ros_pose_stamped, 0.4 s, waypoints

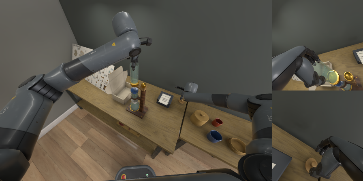R 647 -463 860, 0 1 -100, 77 -64 -1, 53, tips 17 12 123, 27 81 124, 6 81 125, -13 40 66. L 597 -23 1225, -1 -1 -100, -99 15 1, 44, tips 17 -15 124, 26 -76 125, 6 -76 125, -13 -42 57. Base. Head -4 46. Camera 131 -5 1495, 69 -4 -72, -6 -100 0
right_pose: {position: {x: 0.6474, y: -0.4634, z: 0.8600}, orientation: {x: -0.905, y: -0.426, z: -0.003, w: 0.007}}
right_gripper: {position: 0.0527}
right_thumb: {thumb_x: 0.0168, thumb_y: 0.0119, thumb_z: 0.1233}
right_index: {index_x: 0.0267, index_y: 0.0809, index_z: 0.1243}
right_middle: {middle_x: 0.0056, middle_y: 0.0813, middle_z: 0.1247}
right_ring: {ring_x: -0.0131, ring_y: 0.0400, ring_z: 0.0665}
left_pose: {position: {x: 0.5974, y: -0.0234, z: 1.2250}, orientation: {x: 0.652, y: -0.758, z: 0.000, w: 0.009}}
left_gripper: {position: 0.0443}
left_thumb: {thumb_x: 0.0168, thumb_y: -0.0150, thumb_z: 0.1236}
left_index: {index_x: 0.0262, index_y: -0.0758, index_z: 0.1248}
left_middle: {middle_x: 0.0056, middle_y: -0.0758, middle_z: 0.1245}
left_ring: {ring_x: -0.0135, ring_y: -0.0420, ring_z: 0.0572}
base: {forward: 0.0000, left: 0.0000, turn_left: 0.000}
head: {pan: -0.063, tilt: 0.801}

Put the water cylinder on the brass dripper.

right_pose: {position: {x: 0.6474, y: -0.4635, z: 0.8600}, orientation: {x: -0.905, y: -0.426, z: -0.003, w: 0.007}}
right_gripper: {position: 0.0526}
right_thumb: {thumb_x: 0.0169, thumb_y: 0.0117, thumb_z: 0.1233}
right_index: {index_x: 0.0262, index_y: 0.0803, index_z: 0.1243}
right_middle: {middle_x: 0.0056, middle_y: 0.0812, middle_z: 0.1239}
right_ring: {ring_x: -0.0132, ring_y: 0.0406, ring_z: 0.0663}
left_pose: {position: {x: 0.5984, y: -0.0234, z: 1.2156}, orientation: {x: 0.652, y: -0.758, z: -0.001, w: 0.010}}
left_gripper: {position: 0.0294}
left_thumb: {thumb_x: 0.0179, thumb_y: -0.0334, thumb_z: 0.1207}
left_index: {index_x: 0.0252, index_y: -0.0665, index_z: 0.1235}
left_middle: {middle_x: 0.0056, middle_y: -0.0653, middle_z: 0.1224}
left_ring: {ring_x: -0.0132, ring_y: -0.0412, ring_z: 0.0576}
